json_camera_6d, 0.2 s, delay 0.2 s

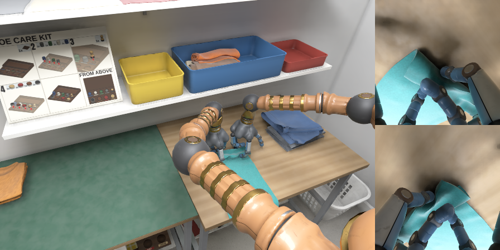R 265 130 1253, -9 82 57, 32 57 -76, 39, tips 0 -22 179, 139 0 161, 0 36 179, 22 0 137. L 144 157 1220, 11 78 62, -32 -56 76, 39, tips 0 22 179, 140 0 161, 0 -37 179, 23 0 138. Base. Camera 920, 1 -77 -64
{"right": {"position": [0.265, 0.130, 1.253], "rotation": [0.942, -0.112, 0.316, 0.323, 0.565, -0.759], "gripper": 0.039, "thumb": [0.000, -0.022, 0.179], "index": [0.139, 0.000, 0.161], "middle": [0.000, 0.036, 0.179], "ring": [0.022, 0.000, 0.137]}, "left": {"position": [0.144, 0.157, 1.220], "rotation": [-0.941, 0.282, -0.188, -0.321, -0.561, 0.763], "gripper": 0.039, "thumb": [0.000, 0.022, 0.179], "index": [0.140, 0.000, 0.161], "middle": [0.000, -0.037, 0.179], "ring": [0.023, 0.000, 0.138]}, "base": [0.000, 0.000, 0.000]}

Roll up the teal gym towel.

{"right": {"position": [0.264, 0.119, 1.249], "rotation": [0.942, -0.116, 0.315, 0.323, 0.573, -0.753], "gripper": 0.039, "thumb": [0.000, -0.021, 0.178], "index": [0.140, 0.000, 0.160], "middle": [0.000, 0.037, 0.179], "ring": [0.022, 0.000, 0.138]}, "left": {"position": [0.143, 0.146, 1.215], "rotation": [-0.941, 0.281, -0.186, -0.321, -0.575, 0.752], "gripper": 0.039, "thumb": [0.000, 0.022, 0.178], "index": [0.140, 0.000, 0.161], "middle": [0.000, -0.037, 0.179], "ring": [0.023, 0.000, 0.138]}, "base": [0.000, 0.000, 0.000]}
